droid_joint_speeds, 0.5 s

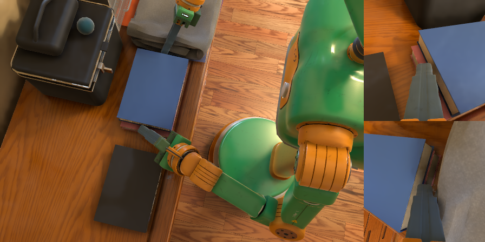R joints 57 57 -75 102 -92 44 30, 413 -99 47, 29 57 -77, 18 -82 -55, 0. L joints -12 23 -3 125 -145 53 2, 412 131 47, 74 -39 -55, -31 -92 22, 0. Torso joints 742. Camera 277 305 879, 6 -26 -96, -97 -22 0

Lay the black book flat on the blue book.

[0.31, -0.15, -0.05, 0.12, -0.01, 0.23, 0.29, 1.00, 0.01, 0.26, 0.29, 0.12, 0.37, 0.15, 0.03, 0.99, 0.002]
